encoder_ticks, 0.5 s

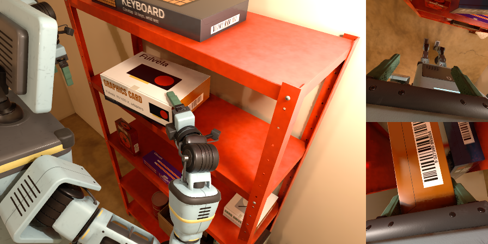R joints 45 52 16 119 -61 66 -111, 400 -279 1341, 41 91 0, 0 0 -100, 84. L joints 157 38 -91 113 -38 101 -100, 258 144 1337, 0 0 -100, 0 -100 0, 110. Torso joints 494. Camera -6 -733 1822, 53 53 -66, 70 -71 -1
2559,2641,2225,3404,1356,2795,789,84,3840,2480,1008,3337,1620,3198,912,110,494

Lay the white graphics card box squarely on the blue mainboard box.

2640,2598,2035,3494,1225,2667,878,74,3840,2480,1008,3338,1621,3197,913,110,494
